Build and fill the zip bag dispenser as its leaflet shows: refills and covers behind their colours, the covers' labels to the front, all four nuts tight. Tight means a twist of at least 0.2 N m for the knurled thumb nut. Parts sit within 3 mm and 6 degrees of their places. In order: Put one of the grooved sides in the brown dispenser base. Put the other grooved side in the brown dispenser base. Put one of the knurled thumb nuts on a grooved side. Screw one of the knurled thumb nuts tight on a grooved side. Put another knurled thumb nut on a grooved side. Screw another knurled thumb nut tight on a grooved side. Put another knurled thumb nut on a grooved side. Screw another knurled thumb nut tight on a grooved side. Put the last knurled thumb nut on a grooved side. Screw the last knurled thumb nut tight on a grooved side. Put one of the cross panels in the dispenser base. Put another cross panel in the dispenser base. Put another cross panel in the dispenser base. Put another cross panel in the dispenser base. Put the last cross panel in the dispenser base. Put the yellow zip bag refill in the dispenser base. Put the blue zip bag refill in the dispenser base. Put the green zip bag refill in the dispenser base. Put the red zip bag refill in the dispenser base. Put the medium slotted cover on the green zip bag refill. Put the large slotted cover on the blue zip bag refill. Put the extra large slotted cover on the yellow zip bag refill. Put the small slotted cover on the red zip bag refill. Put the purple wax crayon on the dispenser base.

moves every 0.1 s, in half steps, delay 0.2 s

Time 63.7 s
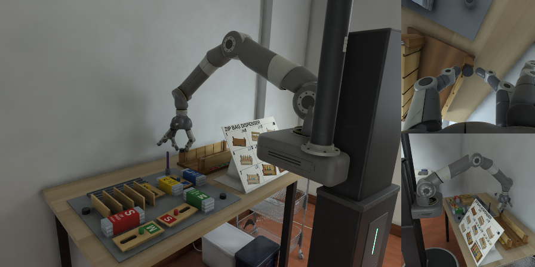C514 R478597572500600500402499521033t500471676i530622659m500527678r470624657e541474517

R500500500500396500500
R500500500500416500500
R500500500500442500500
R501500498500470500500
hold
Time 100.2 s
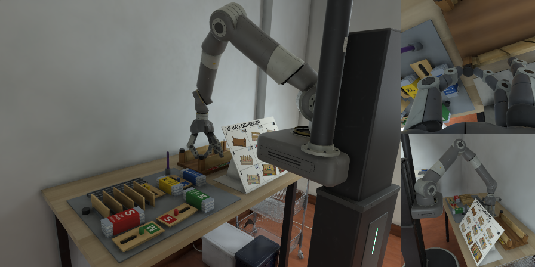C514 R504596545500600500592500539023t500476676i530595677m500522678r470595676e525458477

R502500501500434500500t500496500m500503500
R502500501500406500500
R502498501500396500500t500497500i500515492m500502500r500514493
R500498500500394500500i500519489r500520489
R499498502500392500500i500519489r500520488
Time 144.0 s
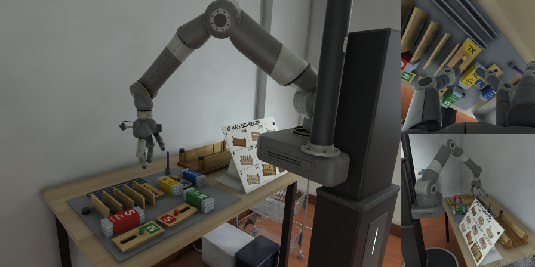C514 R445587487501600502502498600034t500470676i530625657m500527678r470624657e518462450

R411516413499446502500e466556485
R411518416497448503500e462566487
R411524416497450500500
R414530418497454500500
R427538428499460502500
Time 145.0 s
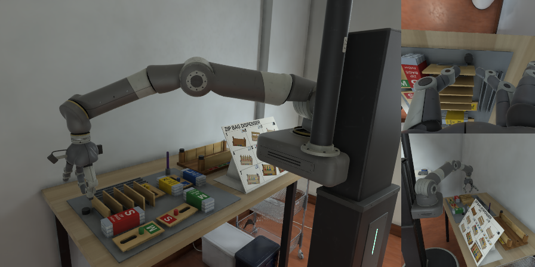C514 R406602448501600500429500570034t500470676i530625657m500527678r470624657e500505445

R497506497
hold
hold
R500498500
hold
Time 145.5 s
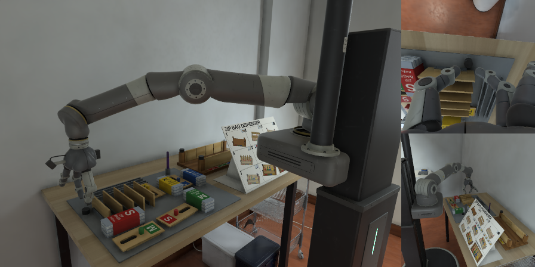C514 R405604448500600500428500569034t500470676i530625657m500527678r470624657e500508445

hold
hold
R500500503
hold
R502500504
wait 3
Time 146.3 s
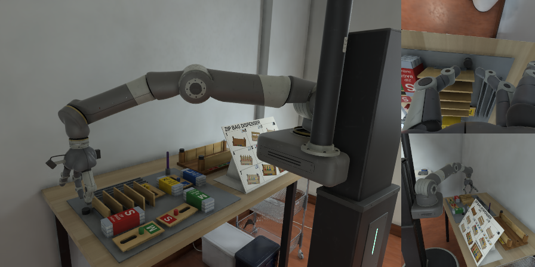C514 R405604448500600500428500569034t500470676i530625657m500527678r470624657e500507445

R500524500500504500500
R500546500503506500500
R500556503
R500546500500502500500
R502526501
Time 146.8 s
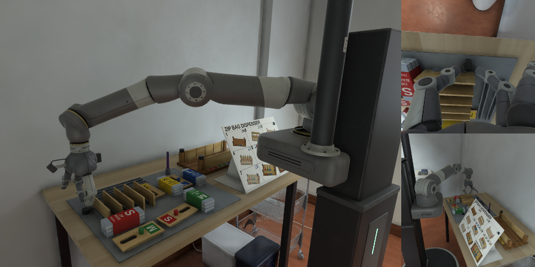C514 R405610448500600501429500571034t500470676i530625657m500527678r470624657e499514445

R499508502
hold
R501500498
hold
hold
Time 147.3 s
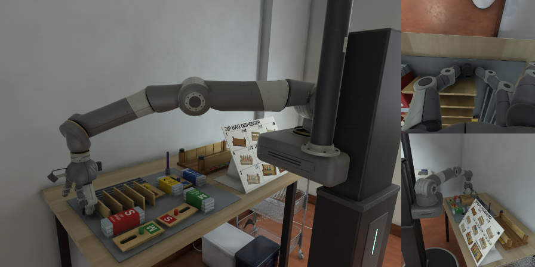C514 R405615449500600500430500571033t500470676i530625657m500527678r470624657e499517446

R499500502
R500500500
Rt500504500m500495500
hold
Rt500504500m500495500
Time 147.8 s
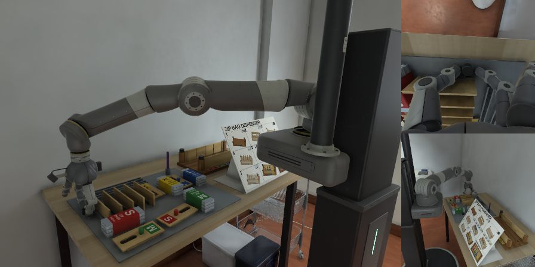C514 R405615448500600500430500571033t500471676i530625657m500527678r470624657e499516446

R499500502t500504500m500495500
Rt500504500m500495500
Rt500501500m500497499r500500501
Rt500504498i500497502m500493497r500498502
Rt500507497i500493506m500489495r500493506
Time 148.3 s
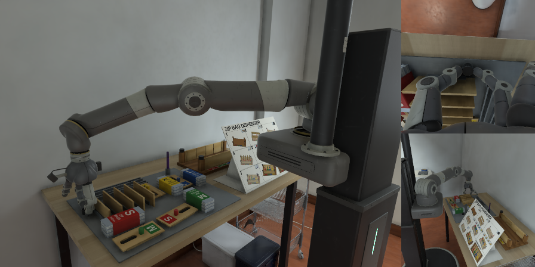C514 R405615448500600500430500571023t500475676i530625657m500521679r470625657e499517446

R502490501i500493506m500489496r500493506
R502468501t500508498i500492506m500489496r500492506
R502436501i500492506r500492506
R506408505500496500500i500492506r500492506
R519408518500490500500t500507498i500492505r500492505
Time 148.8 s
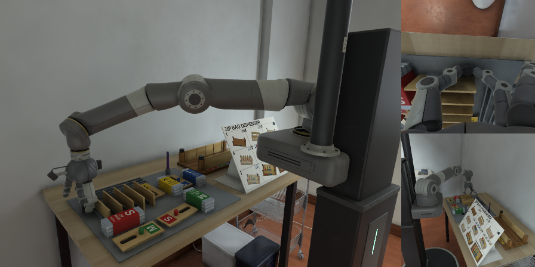C514 R405610449500600500430500571022t500475675i530615665m500520678r470616664e500510446

R540434537500486500500i500492505r500492505
R554456551500484500500r500492505
R566462561500480497500i500494503r500492505
R579466574500476497500r500492504
R589472584501474498500i500495502
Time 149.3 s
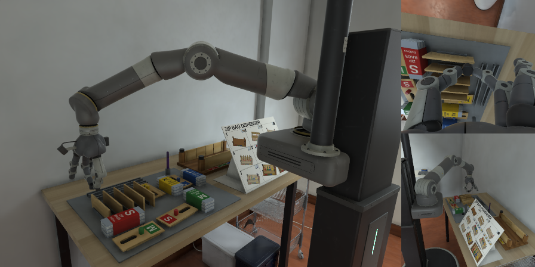C514 R414592457499600500422499563022t500475676i530604672m500520678r470604672e507482449

R592476589501472498500i500495502r500496501
R589480587500470497500i500495502r500497501
R589484587500470497500
R591486588500470497500e547448543
R592486589501468498500
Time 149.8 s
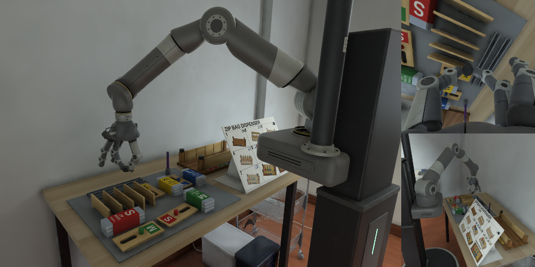C514 R438585481499600500408499539022t500475676i530596675m500520678r470595676e520460461

R591488588501468498500
R591492591500468497500
R592494590500468497500
R591494588500468497500
R589494587500466500500
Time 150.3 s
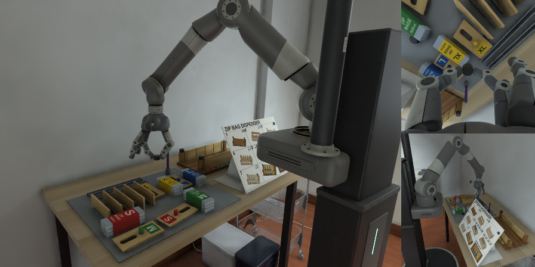C514 R463582505499600500400499509022t500475676i530595676m500520678r470595676e534449475

R591494588500466500500
R592496590501466498500
R591498588501466498500
R591500588500466497500
R591498588500468497500e541496541
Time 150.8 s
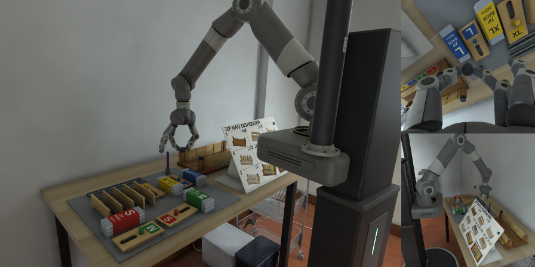C514 R488581529499600501403499476022t500475676i530595676m500520678r470595676e548444488

R591500588500468500500e543498539
R592502587500466500500
R592502587501468498500
R591502588501468498500
R589504587500468500500
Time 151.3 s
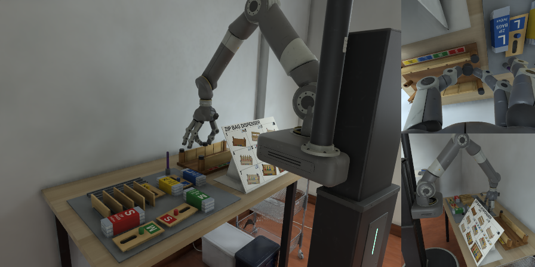C514 R514581554500600500415500447022t500475676i530595676m500520678r470595676e561444501

R591508588500470500500
R591510588501470498500
R591510588501470498500
R589512587500472500500
R590514585502474501500
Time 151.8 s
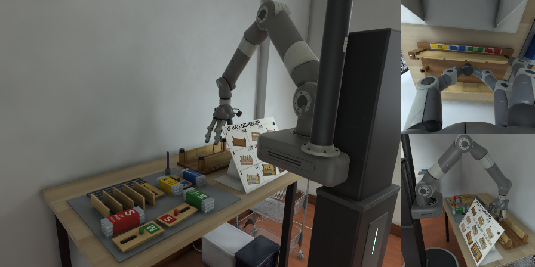C514 R538583578500600500435500424022t500475676i530595676m500520678r470595676e574449514

R587520583503476500500
R580524577501478498500e535542546
R560528559500482500500e526538538
R535526536502488501500
R516518515503494500500
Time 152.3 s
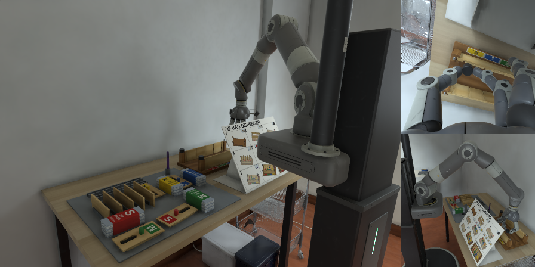C514 R562588601500600500455500411022t500475676i530595676m500520678r470595676e586459527

R505510507
R503504503
hold
hold
R498500499500498500500
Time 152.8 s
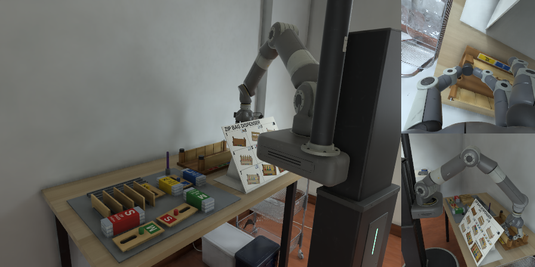C514 R565592604500600500459500409022t500475676i530595676m500520678r470595676e587462529

hold
hold
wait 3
R498500499
Rt500508497m500490497
hold
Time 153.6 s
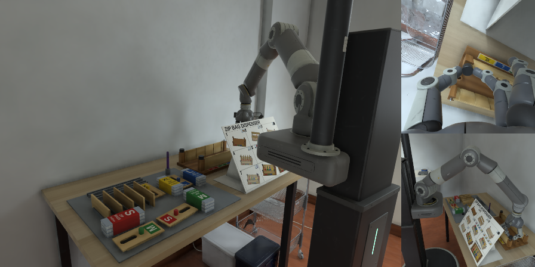C514 R565592604500600500459500409022t500475676i530595676m500520678r470595676e587462529

hold
R498506499
R496512499
R494514501
R499510502
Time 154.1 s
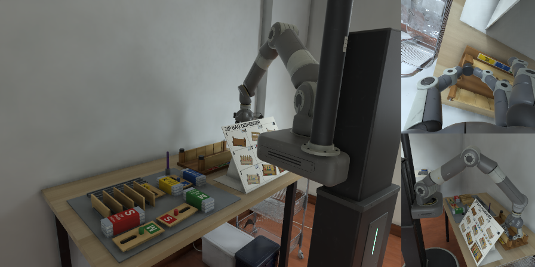C514 R564593604500600500459500409022t500476675i530595676m500521678r470595676e586462530

R502508501
R503508500
R501510498
R501512498
Rt500505499m500488496
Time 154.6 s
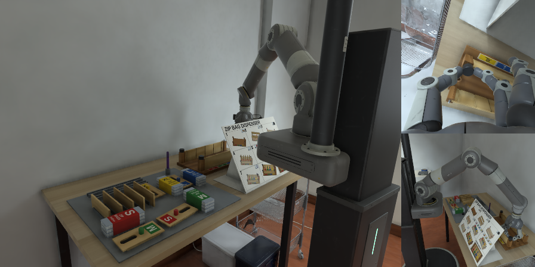C514 R564595604500600501460501409021t500477674i530595676m500522678r470595676e586463530

hold
hold
R498500499t500505499m500493498
R498500499500504500500t500503499i500503499m500496499r500503499
R500500500500522500500i500506497r500506497
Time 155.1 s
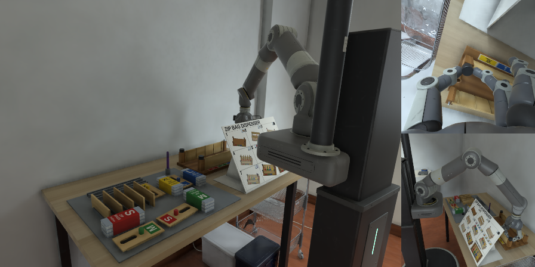C514 R564596604500600500459500409021t500475675i530595676m500520678r470595676e586464531

R501500498500546500500t500504499i500507497r500507497
R501500498500576500500i500505497m500495499r500506497
R503500500500602500500t500506498i500501499m500494498r500502499
R503500497499614502500t500507498i500497501m500492498r500497501
R503500497499614502500t500507498i500495502m500491497r500495503
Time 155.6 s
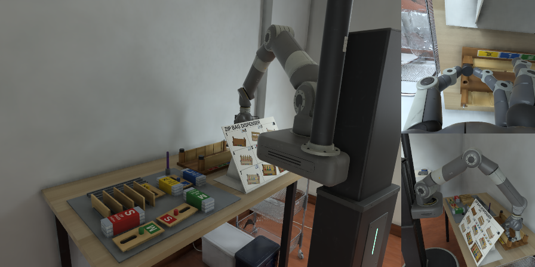C514 R565596604500600500417500444022t500475675i530602673m500520678r470603672e581464530

R503502497500614500500t500508497i500495503m500489496r500495503e452504490
R501502498500614500500m500488496r500496502
R501500498498614499500i500497502
R501502498498614499500t500507498m500487496r500498501
R501502498500614500500
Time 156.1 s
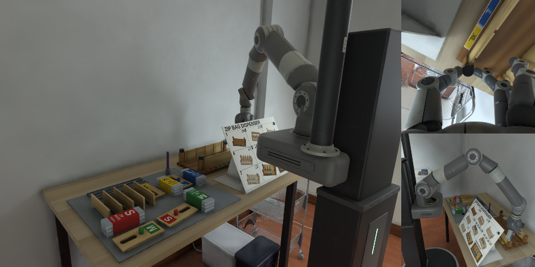C514 R565596604500600500412500548021t500476675i530596676m500521678r470596676e570465527

R501500496500614500500
R501502496500614500500
R498502496500614500500e449520490
R498502496499614502500
R497502497499614502500
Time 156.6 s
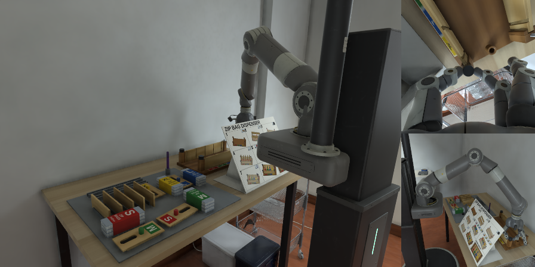C514 R565596604500600501503499600021t500477675i530595676m500522679r470595676e558468525

R497502497500614500500
R497500497500610500500
R497500497500586500500
R497502497500560500500
R496500499500532500500m500485494r500499500e483514496
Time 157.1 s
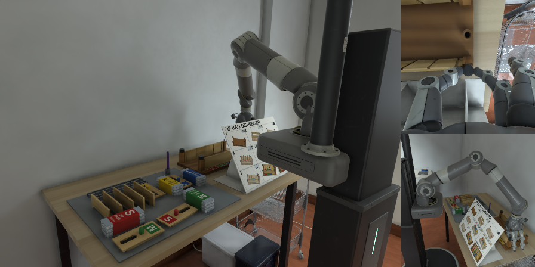C514 R565596604500600500586500551021t500477675i530595676m500521679r470595676e547475522

hold
hold
hold
R497500500499496502500t500503499m500493498
R497500500499492502500t500501500m500500501
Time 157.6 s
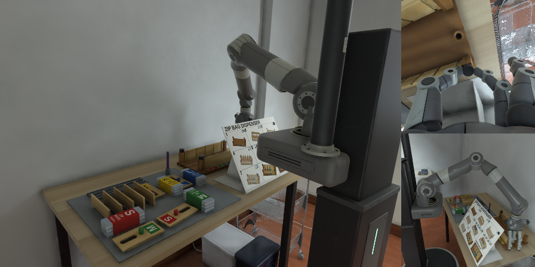C514 R565596604501600500593499538021t500477675i530595676m500521678r470594677e545476521

R498500499500482500500t500498500m500501500
R498500499500466500500t500497500m500502500
R500500500500436500500t500496500m500503499
R502500501500410500500
R500498500500398500500
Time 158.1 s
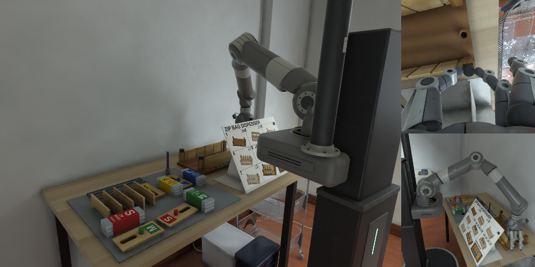C514 R565597604500600500577500563027t500474675i530595676m500525679r470594677e548474522

R500498500500398500500t500498500i500514492m500502500r500514492
R500498500500398500500i500519489r500520489e537482509
R500500500500398500500t500498501i500522486r500520488
R500500500500398500500i500516489r500517488
R502500501500398500500i500510492r500511491
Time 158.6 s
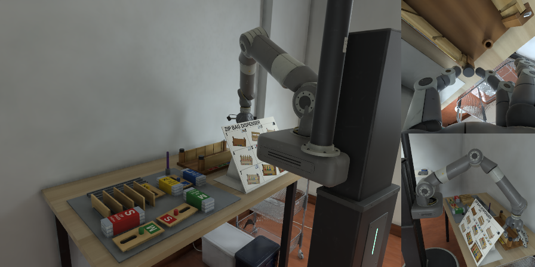C514 R565596604500600500490500600033t500472675i530613666m500527678r470612667e559468525

R502498501500398500500i500505495r500507494
R500500500500398500500i500503497r500504497
R500498500500398500500e532492508
R501500498498400499500
R498500499498400499500
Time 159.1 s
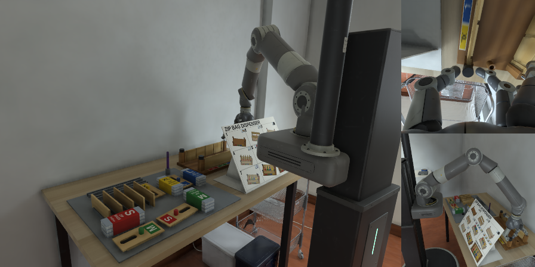C514 R565596604500600501411500546034t500470676i530624657m500528678r470625657e570465527

R498500499500398500500
R500498500500398500500
R501500498500398500500
R500500500500398500500
R500500500500402500500
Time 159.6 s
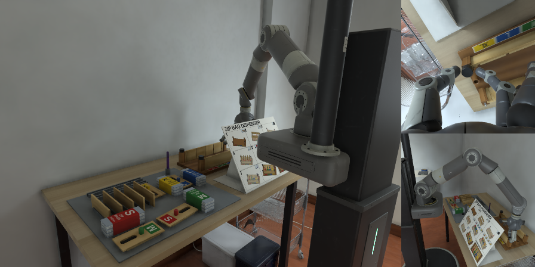C514 R565596604500600500412500452034t500470676i530624657m500528678r470625657e580463529

R500498500500420500500
R500500500499444502500
R500500500499472502500
R502500501500492500500
hold
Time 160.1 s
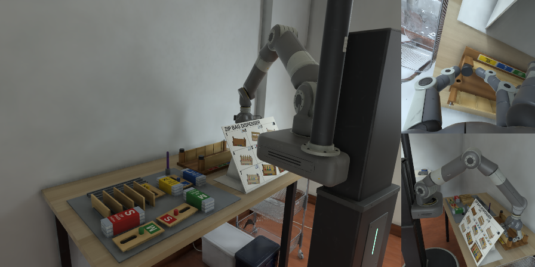C514 R565596604500600500459500409034t500470676i530624657m500528678r470625657e587464531

hold
hold
R500500500500502500500t500505500m500495500
hold
R500500500500502500500t500505500m500494500
R498500499500508500500t500501500m500494500
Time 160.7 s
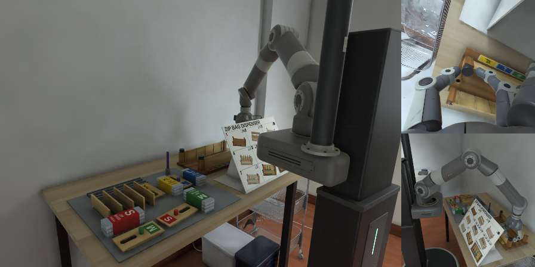C514 R565596604500600500459500409030t500472676i530624657m500525678r470625657e587464531

R498500499500530500500m500494500
R500500497500556500500t500503499m500497499e474498494
R500500500500582500500t500508498i500496504m500494497r500498502
R500500500500602500500t500511496i500493506m500489495r500493506
R500500500500610500500i500493506m500488495r500491508
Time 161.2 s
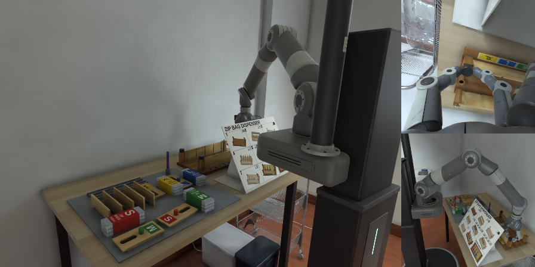C514 R565596604500600500433500426023t500473676i530624657m500520678r470625657e582464530

R498500499500612500500t500510497i500492506r500491507
R498500499500612500500i500492506r500491506
R500498497500612500500i500492506r500494505
R500498497500612500500i500492505m500487496r500498501e453506491
R500500497500610500500i500492505
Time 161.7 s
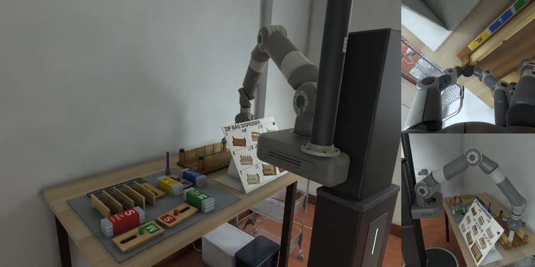C514 R565596604500600500403500522021t500476676i530613666m500520678r470609670e572464528

R498500499500610500500i500492505m500486495r500498501
R500500497499610502500i500492504r500495503
R500500497499612502500
R500500497500612500500i500496502r500495502e450520488
R500500497500610500500i500495502r500497502
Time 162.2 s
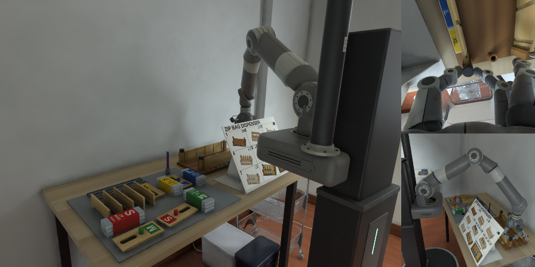C514 R565596604500600500473500596021t500477676i530600674m500521678r470605672e560467525

R500500497500610500500r500496502
R501500498500612500500
R501500498498608499500r500499500
R500500497500586500500r500498500
R500500497500560500500
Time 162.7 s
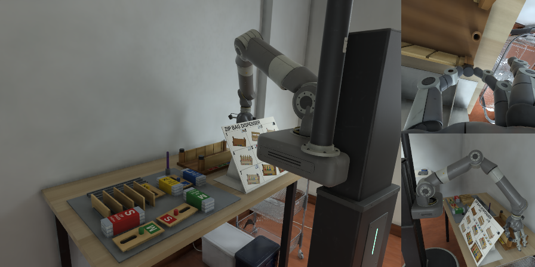C514 R565596604500600500571500570021t500477676i530595676m500522678r470599675e548474522

R500500497500530500500r500496502
R500500497500508500500
R500500497
hold
Rt500506498m500489496
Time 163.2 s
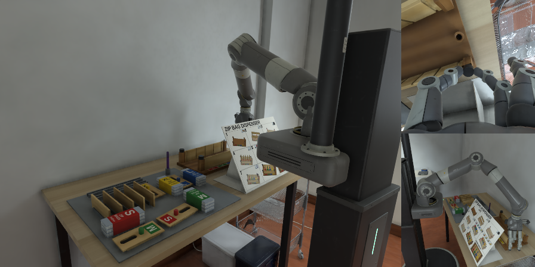C514 R565596604500600501593500538021t500477676i530594676m500522678r470595676e545476522

R500500497500496500500t500502500m500496499
R500500497500494500500t500499500m500501500r500501500
R500500497500482500500t500498500m500502500
R498500499498464499500t500496500m500503500
R502500501498436499500t500495500m500503500e521488509
R502500501499410502500i500514493m500503500r500513492
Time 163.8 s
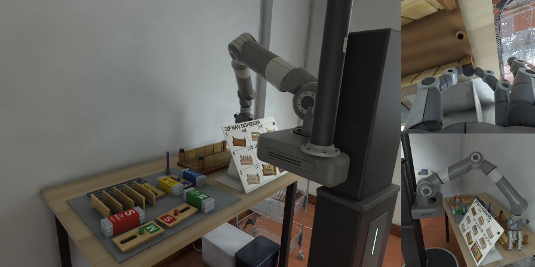C514 R565596604500600501588500547026t500475676i530594676m500525679r470596676e547475522

R502500501499398502500i500520489r500516491
R501500498500398500500i500522486m500501499r500516490
R500498500500398500500t500499500i500516489r500515489
R500498500500398500500i500511492r500512491e535484508
R500498500500398500500i500506495r500509492
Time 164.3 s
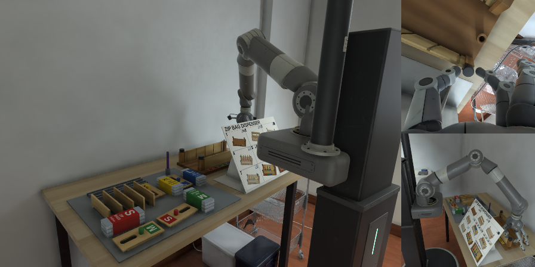C514 R565597604500600500520500598033t500471676i530616664m500528678r470612667e557469525

R498500499500398500500r500505496
R500500500500398500500i500502498
R503500500500398500500i500503497
R500500500500400500500
R500498500500400500500
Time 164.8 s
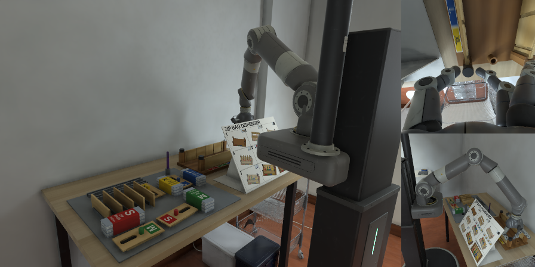C514 R565596604500600500429500570034t500470676i530622659m500528678r470625657e568465527

R500500500500398500500i500504496e533496506
R500500500500398500500
R498500499500398500500
R500498500500400500500
R502498501500400500500
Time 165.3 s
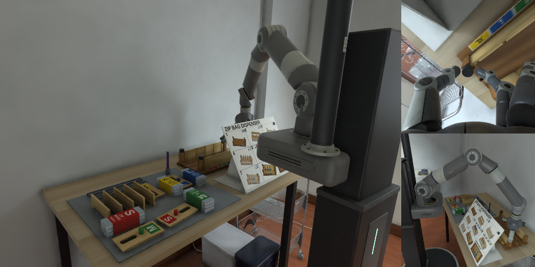C514 R565596604500600500402500480034t500470676i530622659m500528678r470624657e578464529

R500500500500402500500
R500500500500420500500
R500500500500442500500
R500500500500470500500
hold
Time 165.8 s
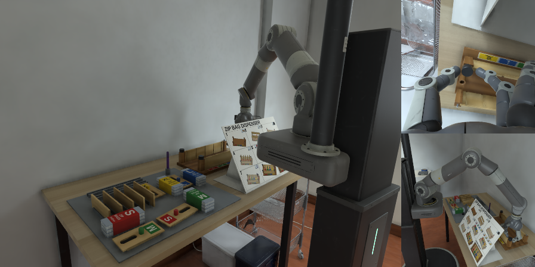C514 R565596604500600500452500412034t500470676i530622659m500528678r470624657e587464531

hold
hold
hold
Rt500505500i500503497m500496500
R500500500500502500500
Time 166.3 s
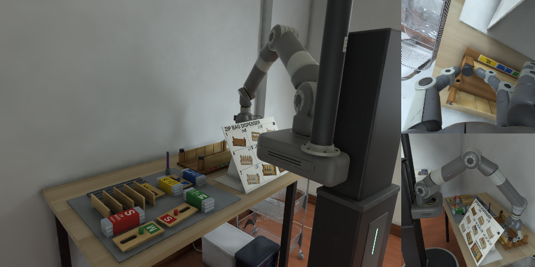C514 R565596604500600500459500409034t500470676i530622659m500528678r470624657e587464531

R498500499t500505500m500496500
R498500499500508500500t500505500i500503497m500496500
R498500499500530500500t500500499m500496501
R498500499499556502500t500500499m500496500e475498496
R500500497499582502500m500499500
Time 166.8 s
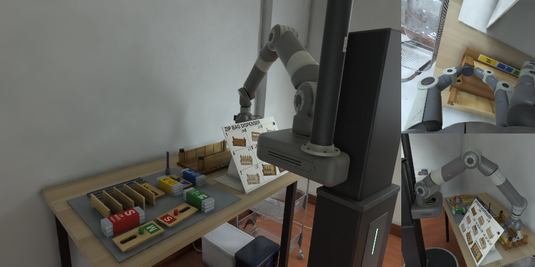C514 R565596604500600500450500414024t500474676i530621661m500522678r470624657e586464531

R500500500500602500500t500506499i500503497m500496498
R500500500500610500500t500509498i500500499m500491497r500496503
R500500500500612500500t500511497i500496503m500487495r500492507
R498498499498612499500i500494505r500493506
R498498499498610499500i500495504r500492506
